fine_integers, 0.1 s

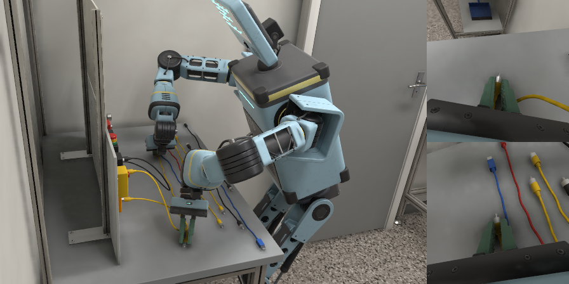R 431 -230 18, 5 -65 -76, -100 -8 0, 13. L 412 332 16, 20 60 -77, 95 -30 1, 13. Base. Camera 623 1333 848, -24 -87 -44, -97 23 7
43074,-22975,1773,18921,-17496,6943,1258,41212,33196,1566,-21264,-15578,-7687,1297,0,0,0

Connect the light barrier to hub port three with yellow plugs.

43206,-22981,1268,18988,-17624,6963,41,41384,33167,1430,-21281,-15583,-7658,0,0,0,0
